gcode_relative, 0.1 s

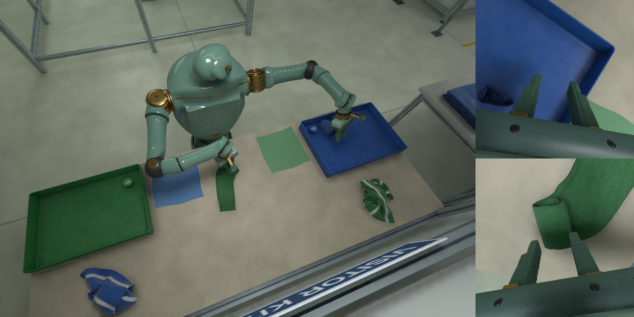R 395 -2 86, -6 15 -99, 34 -93 -16, 40. L 478 584 175, 40 13 -91, 33 -94 1, 36. Base. Camera 857 -163 1094, -42 19 -89, 34 94 4

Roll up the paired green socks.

T1 G91 G1 X-2.0 Y4.9 Z-2.8 A-2.5 B-1.3 C0.0 S39.8
